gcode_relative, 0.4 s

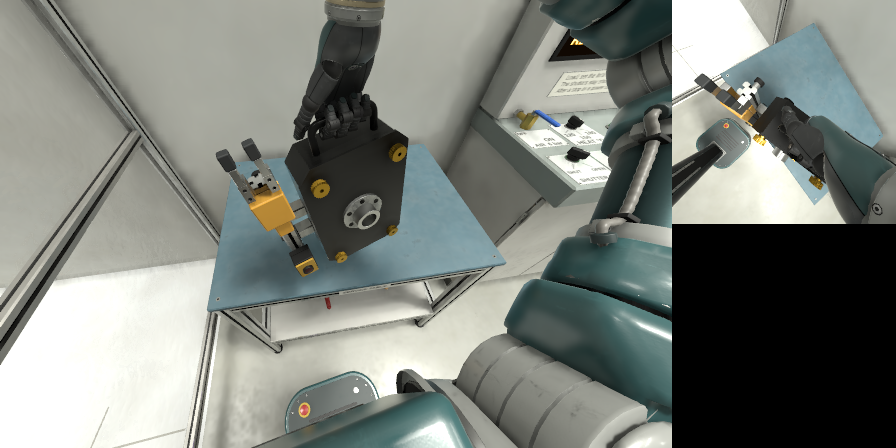R 381 -116 1236, -59 -6 -80, 78 20 -59, 0, tips 55 100 78, 23 51 64, 5 47 59, -12 45 56, -29 42 59. Base. Head -17 52. Camera 130 -28 1420, 58 -18 -79, -29 -96 0

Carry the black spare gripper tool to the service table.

G91 G1 X0.8 Y3.0 Z0.0 A-0.1 B0.0 C0.0 S0.0
M100 (base) -0.1 -0.1 0.0
